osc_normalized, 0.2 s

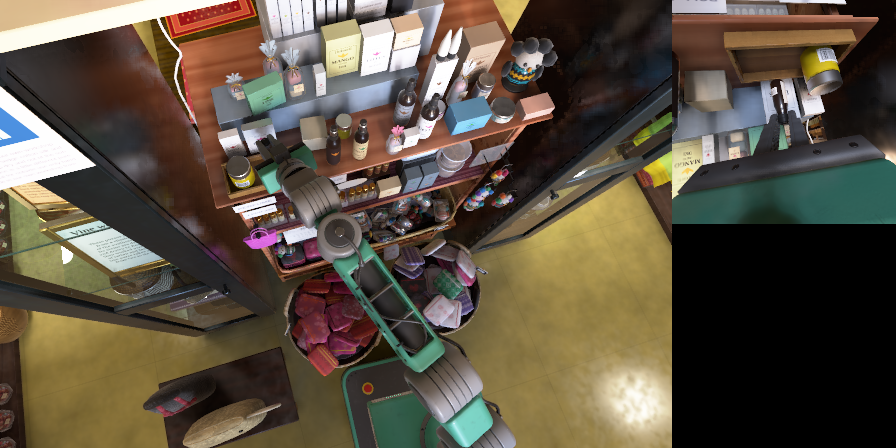R 783 293 113, 80 27 -53, -32 95 0, 17. Camera 310 253 950, 29 -8 -95, -22 -97 1

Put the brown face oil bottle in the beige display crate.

[-0.007, 0.056, -0.125, -0.002, -0.001, -0.016, 1.00]
